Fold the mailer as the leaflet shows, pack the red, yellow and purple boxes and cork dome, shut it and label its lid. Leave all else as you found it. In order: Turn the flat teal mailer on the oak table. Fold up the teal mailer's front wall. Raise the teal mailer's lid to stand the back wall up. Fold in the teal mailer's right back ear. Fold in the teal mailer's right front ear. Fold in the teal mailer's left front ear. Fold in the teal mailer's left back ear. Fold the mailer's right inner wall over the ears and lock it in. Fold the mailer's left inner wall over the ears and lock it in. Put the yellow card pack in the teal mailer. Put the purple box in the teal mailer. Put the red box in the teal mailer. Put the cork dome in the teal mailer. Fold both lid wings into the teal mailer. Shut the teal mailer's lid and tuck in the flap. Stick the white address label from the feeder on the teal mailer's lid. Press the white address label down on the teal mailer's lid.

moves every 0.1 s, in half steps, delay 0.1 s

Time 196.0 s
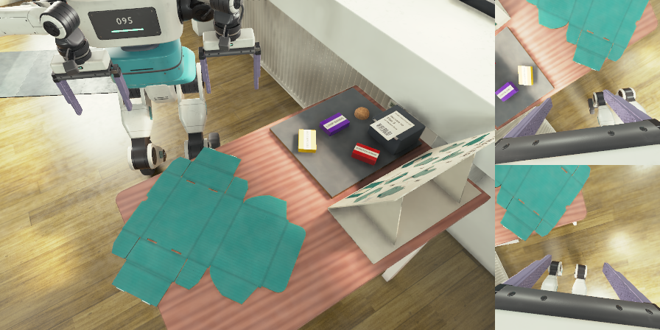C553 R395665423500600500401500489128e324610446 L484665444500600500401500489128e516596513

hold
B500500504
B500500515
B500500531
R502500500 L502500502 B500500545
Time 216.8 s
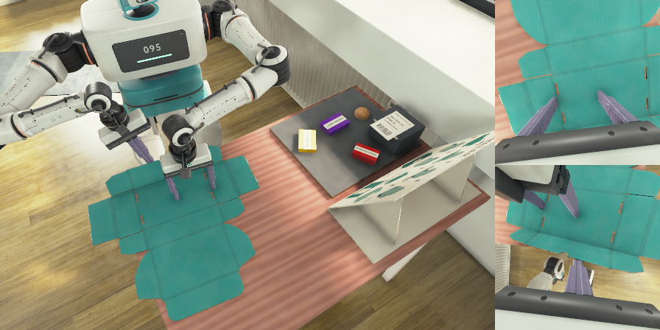C553 R419706408526596501414524455000e331653392 L454716387500600499406500466100e513638434

R492482440525500479500
R497492443523500479500
R503502448516502482500
R508512453508502487500
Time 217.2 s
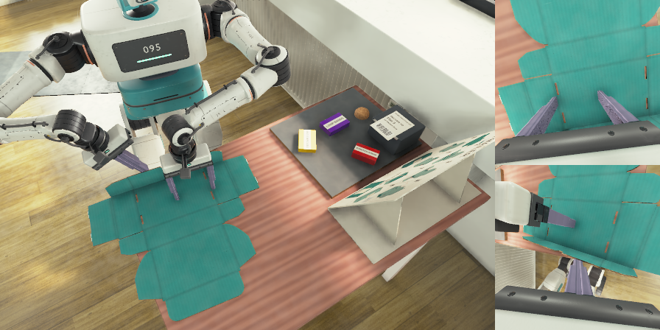C553 R418702397540589519420545461000e319655399 L454716387500600499406500466100e513638434

R509518459503502492500
R508524467
R505522474
R502518484
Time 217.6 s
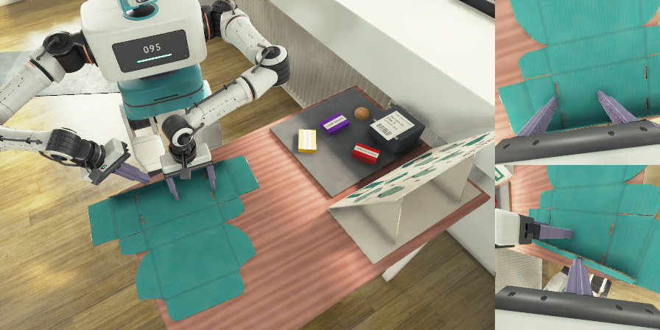C553 R420705391546586521422551463000e319657399 L454716387500600499406500466100e513638433

R493496495
R479462507
R463442489502502498500
R450444453506504489500
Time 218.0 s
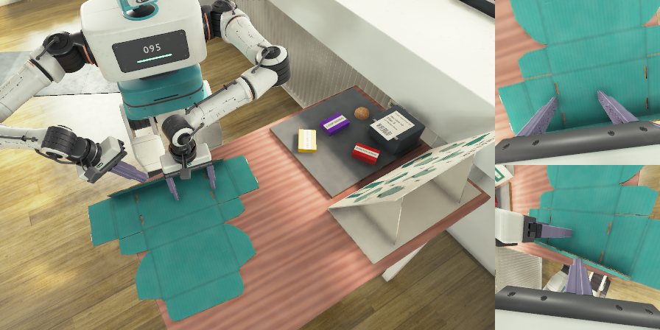C553 R418701391546586521422550463000e318656400 L454716387500600499406500466100e513638434

R442464416509506481500e462488529
R443490394511506479500e477500519
R453508379509508477500e498510504
R466518371503512474500e513518492
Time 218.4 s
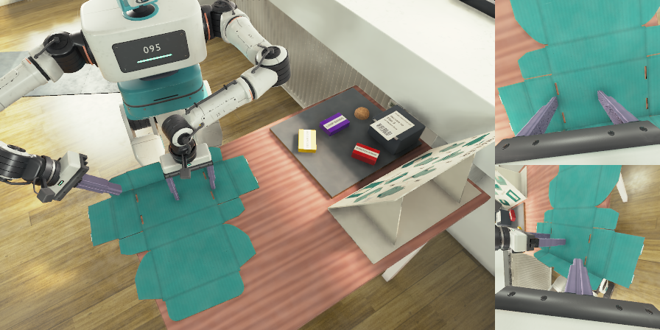C553 R405694372558578524428563470000e311654405 L454716387500600499406500466100e513638434

R487526367497518473500e524522483 L501532506496504499500
R513536365491524473500 L501526506485504494500
R532542363487530472500 L501526506473504490500
R544544364484534470500 L501526506461504487500e509484507
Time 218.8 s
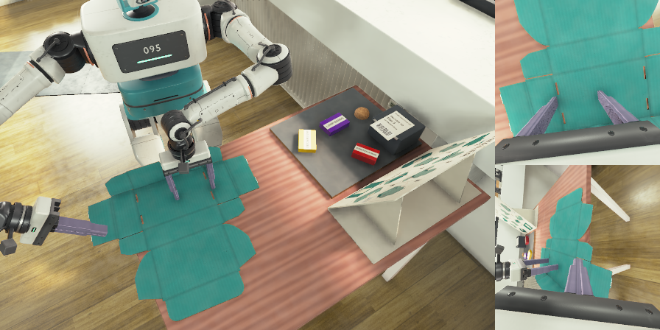C553 R404700343576564512439576477000e316659402 L454715387504599490406500466100e514637434

R548554375483534472500 L501528506458504484500
R552572394485530476500 L503530506458504484500
R547578429490522485500 L503532506458504484500
R538574473495512493500 L503534506460504485500
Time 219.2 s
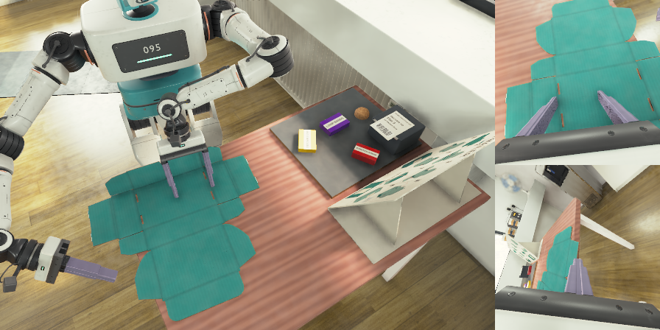C553 R413713319587548489451585481000e328670397 L454714388516589456406500466100e514632435

R525554495 L503534506462504485500
R512528500 L503534508462504485500e453532476
R504510499e498496498 L501532508467504488500e454532478
Re498492498 L499532508479504493500e464532483
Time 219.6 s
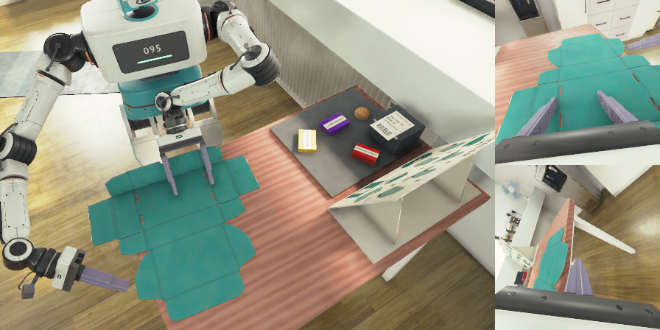C553 R417721318587546485452585481000e334677398 L454713388526564427406500467100e504634430

L499532508490502497500
hold
R502502498
hold
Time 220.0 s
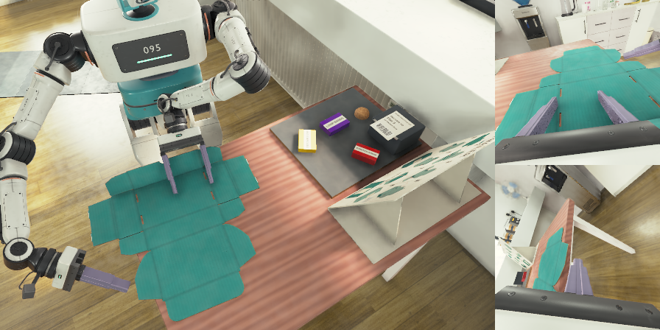C553 R417721318587546485451585481000e334676397 L454713389527553420405500468100e498638428

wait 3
R500504498
R500506498
hold
hold
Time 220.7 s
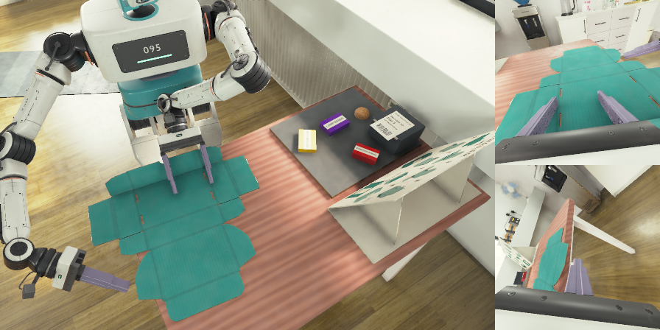C553 R417722318587546485451585481000e334676397 L454713389527553420405500468100e498638428

hold
R522502499500498500500
R542502501500496500500
R549504508
R543500512502500498500
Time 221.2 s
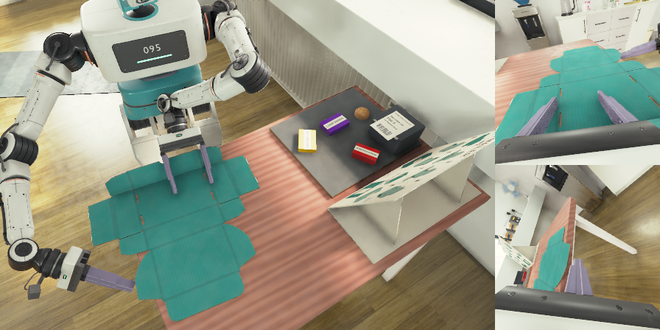C553 R421721318588546486452585480000e336677396 L454713389527553420405500468100e498638428

R529474512504510482500
R517448512507516465500
R514448534514506457500 L501534506
R515458552522490456500
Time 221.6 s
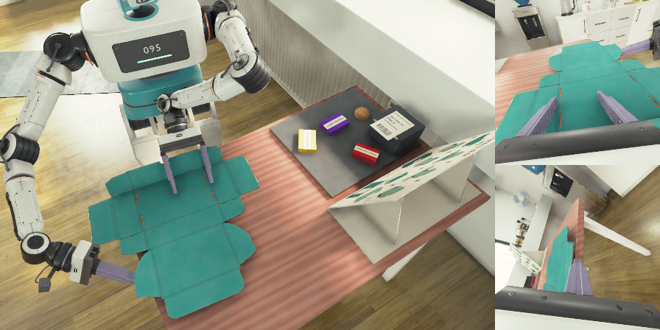C553 R428716321592535482462591485000e333680400 L454713389527553420405500468100e498638428

R511462558521476464500
R503462555515466474500
R497454554512462483500
R493446554507460493500
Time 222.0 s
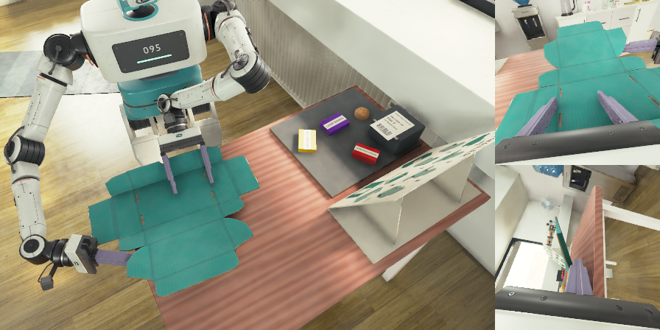C553 R429707332599512498488599495000e335685402 L454713388527553420405500468100e498638428

R490444559501456510500
R487448567497454526500
R483460570491468535500
R481472572487484539500
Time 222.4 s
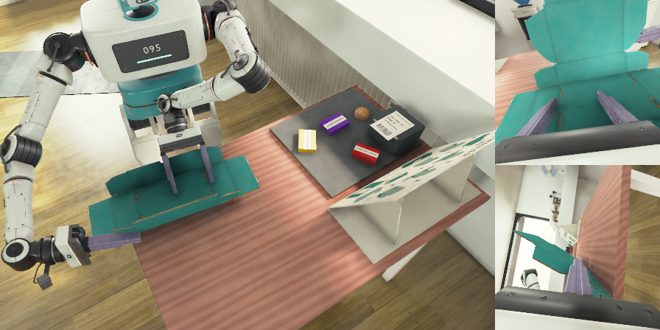C553 R426695344595517528484598493000e338677396 L454713388527553420405500468100e498638428

R481484568483500534500
R486496565483514526500
R488502563482522518500
R483520554485528506500
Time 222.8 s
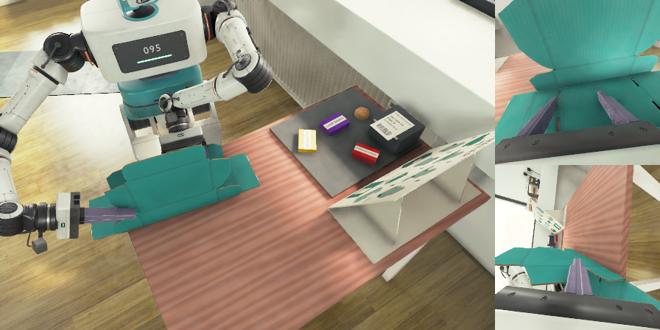C553 R422692358587542524461590483000e319670403 L455713389527553420405499468100e499638428

R480530548489528493500
R483534540494524485500
R488530527498516486500
R495518509501506494500
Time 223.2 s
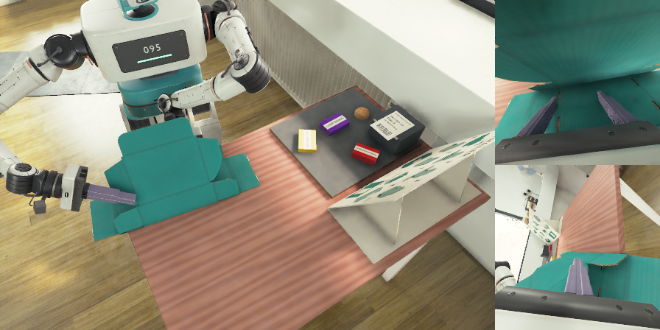C553 R418696369591541501459590483000e301664419 L454713389528553420405500467100e498638428

R503502490501496504500
R512484469507480511500e541516451
R517474450510470513500
R519474432516470504500
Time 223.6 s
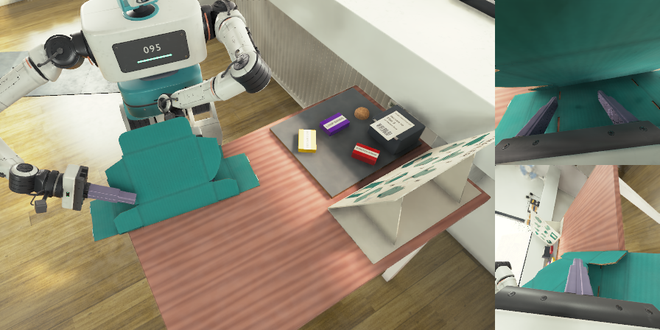C553 R419696368591542504460590483000e303665417 L454713389528553420405500467100e498638428

R520484424517476494500 L498534504513502506500
R520498424511486489500 L498534504521502507500
R517512428 L498536504531502510500
R509526431495502507500 L500538502539502513500
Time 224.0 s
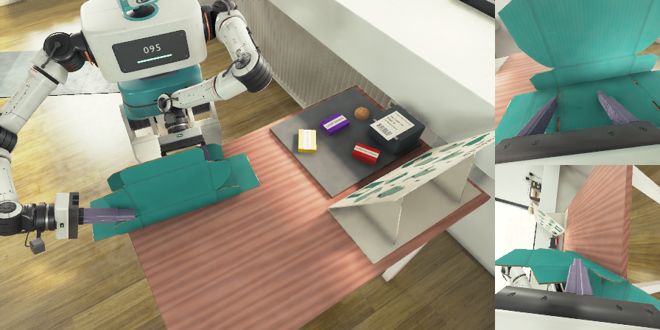C553 R423691353589538525464592485000e324671400 L454713389527556422405500467100e500637428

R496536437489502523500 L500538502542502516500
R472544450489494537500 L498538504544500516500
R453548462488488547500 L497538506544500516500e532492516
R447552471482492548500 L497536506542502516500
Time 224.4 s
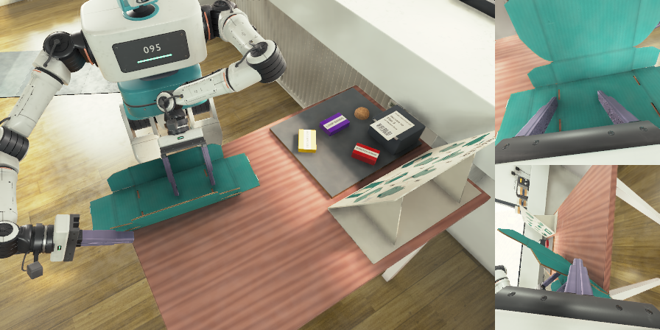C553 R421698341582552525452585479000e336667392 L455714388522575437406500467100e509633432

R454552482476496545500 L497536506542502516500
R469544490476500533500e471482504 L497534506541500513500
R484530496481502522500 L497532508539500513500
R492516499491500511500 L497530508531502510500
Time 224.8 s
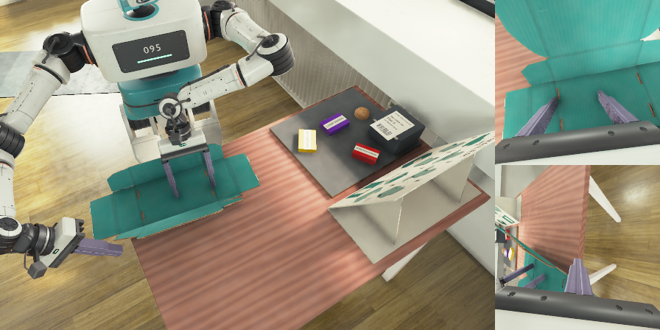C553 R412708337560578517429562465000e336660391 L455714387514591460405500467101e514631435

R498506498 L497528508521502509500
hold
L497526506506500503500
hold
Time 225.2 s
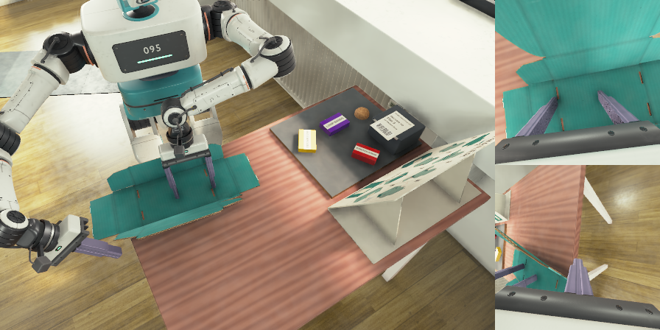C553 R410710336556582514426556463000e334660391 L455715387509596474405500468101e515632436

hold
R502508533492502497500
R503512569485504494500
R499508585481502491500
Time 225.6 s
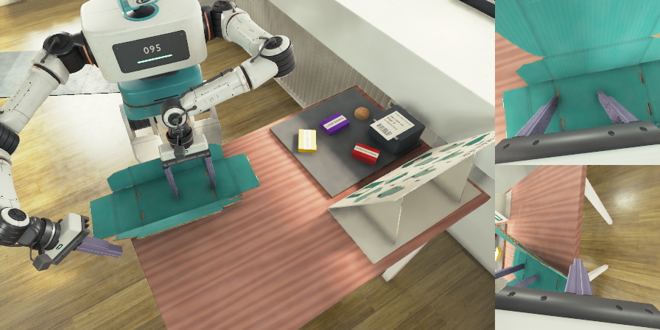C553 R411710339556582512427556462000e330661393 L455715387509596475405500468101e515632436

R499490583475500489500
R507480584472500486500
R532482579468500486500
R558492568470498486500
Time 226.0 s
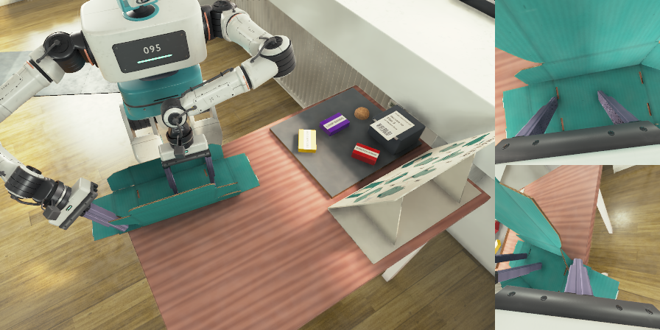C553 R411708357563578495430553453000e310660407 L455715387509596474405500468100e515632436

R577510546477496489500
R578522520483498492500
R561524500e536526474
R538520489e527514479
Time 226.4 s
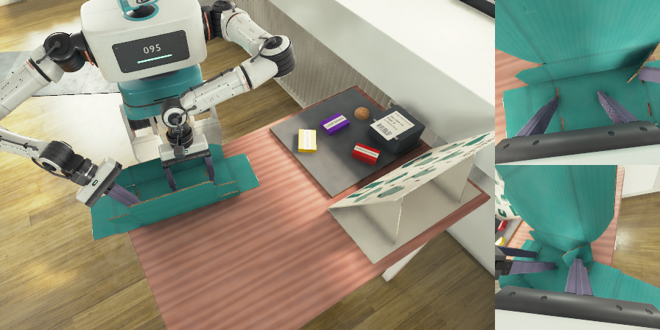C553 R426709367568570480434548442000e310663408 L455715388509596475405500468100e515632436

R518514488
R498506498504500501500
R467496518519500509500
R435486538536500515500
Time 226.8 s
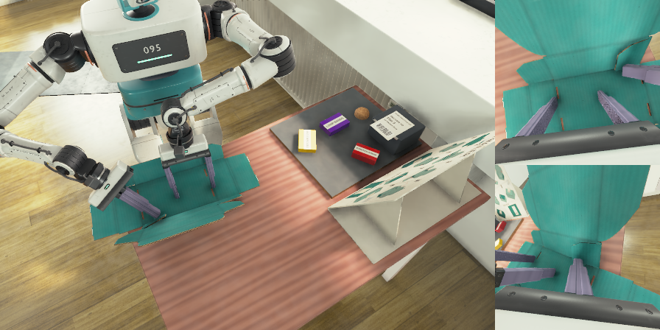C553 R430712366569570481434549442000e314665406 L455715388509596475405500468100e515632436

R409480551550500519500
R393478551552500521500
R383482535542498518500
R377488518531498512500
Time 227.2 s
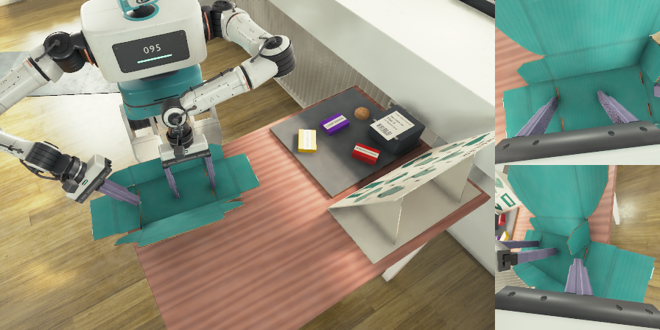C553 R412708376559580504427556460000e307658410 L455715388509596474405500468100e515632436

R378498521523498509500
R390504536515498506500
R421514568510500503500
R460520592
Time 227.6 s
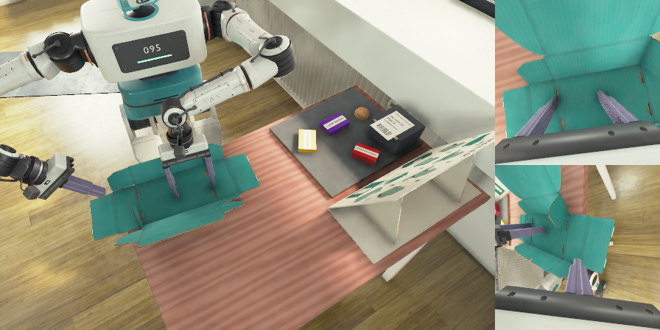C553 R387706382554582519424557469000e297651422 L455715388509596475405500468100e515632436

R516518581
R557512546500498500500
R563510494492498497500
R554506455485500494500
